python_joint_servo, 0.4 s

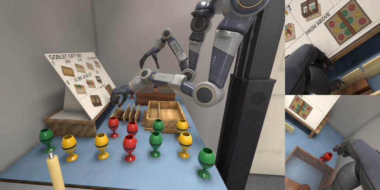R joints 28 12 -5 132 15 -108 -13, 383 -277 253, 0 0 -100, 100 0 0, 96, tips 15 -12 123, 21 106 124, 4 106 125, -13 107 122, -28 104 102. L joints -11 15 -27 77 -36 -49 54, 557 4 78, 34 0 -94, -94 0 -34, 11, tips 15 -29 124, 15 -65 126, 6 -44 74, -10 -40 66, -21 -39 59. Torso joints 684. Base. Camera 340 719 364, 9 -95 -30, -100 -9 -1
right.servo_j([0.494, 0.215, -0.095, 2.298, 0.265, -1.893, -0.232])
right.gripper.move(0.096)
right.move_thumb(0.015, -0.012, 0.123)
right.move_index(0.021, 0.106, 0.124)
right.move_middle(0.004, 0.106, 0.125)
right.move_ring(-0.013, 0.107, 0.122)
right.move_little(-0.028, 0.104, 0.102)
left.servo_j([-0.201, 0.270, -0.476, 1.346, -0.624, -0.859, 0.949])
left.gripper.move(0.011)
left.move_thumb(0.015, -0.029, 0.124)
left.move_index(0.015, -0.065, 0.126)
left.move_middle(0.006, -0.044, 0.074)
left.move_ring(-0.010, -0.040, 0.066)
left.move_little(-0.021, -0.039, 0.059)
torso.move(0.684)
base.move(0.000, 0.000, 0.000)

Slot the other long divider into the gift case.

left.servo_j([-0.212, 0.266, -0.478, 1.267, -0.693, -0.802, 1.032])
left.gripper.move(0.001)
left.move_thumb(0.015, -0.034, 0.125)
left.move_index(0.016, -0.055, 0.126)
